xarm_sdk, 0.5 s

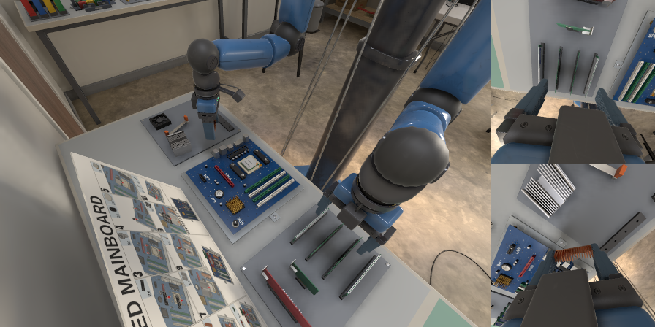R 424 -194 79, 0 0 -100, -66 -75 0, 69. L 399 262 126, 0 0 -100, 0 -100 0, 94. Base. Camera 675 271 556, -40 -47 -78, -78 62 3
right.set_servo_cartesian([424.2, -193.9, 79.2, 179.8, 0.1, -41.1])
right.set_gripper_position(621)
left.set_servo_cartesian([399.1, 261.8, 126.1, -180.0, 0.0, 0.0])
left.set_gripper_position(850)
base.move(0.0, 0.0, 0.0)

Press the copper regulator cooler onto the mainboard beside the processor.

right.set_servo_cartesian([409.1, -153.5, 78.8, 180.1, -0.1, -63.2])
right.set_gripper_position(531)
left.set_servo_cartesian([399.1, 261.7, 126.1, -180.0, 0.0, 0.0])
base.move(-0.1, 0.0, 0.0)
